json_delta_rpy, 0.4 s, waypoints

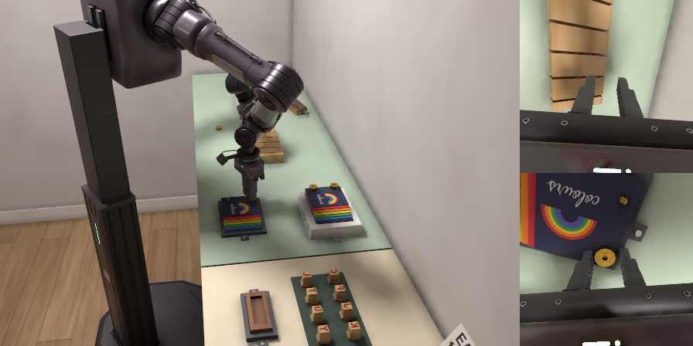R 251 -248 43, 0 0 -100, 12 99 0, 33. L 496 -14 125, 52 -7 -85, 76 -41 50, 28. Base. Camera -513 -1357 913, 51 70 -51, 80 -59 -2

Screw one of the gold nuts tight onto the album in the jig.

{"right": {"position": {"x": -1.1, "y": -0.5, "z": -0.4}, "rotation": {"roll": 0.1, "pitch": 0.1, "yaw": 4.5}}, "left": {"position": {"x": 0.2, "y": -0.2, "z": 0.3}}, "base": {"forward": -0.1, "left": 0.1, "turn_left": 0.0}}
